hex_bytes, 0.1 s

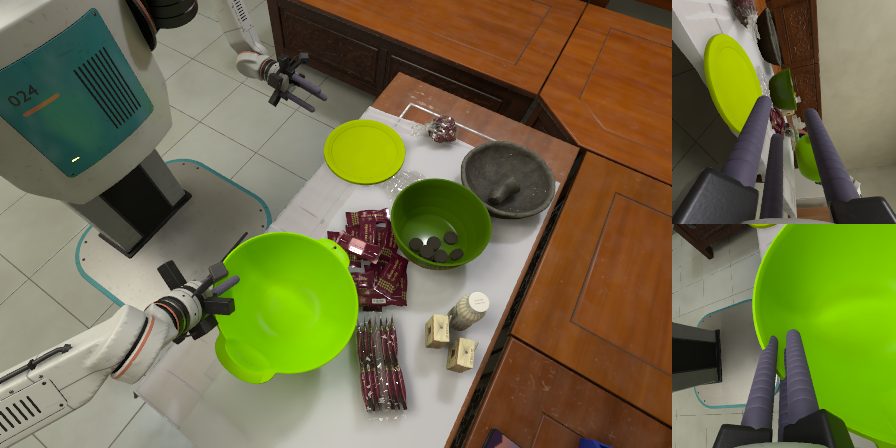R -216 686 241, 26 73 63, 96 -24 -13, 14. L -56 736 783, 79 4 -61, 3 -100 -2, 47. Camera 847, -1 88 47, 100 1 0

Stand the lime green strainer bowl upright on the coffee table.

77C7A187F7F17EF7EFFFF800800800800800800995
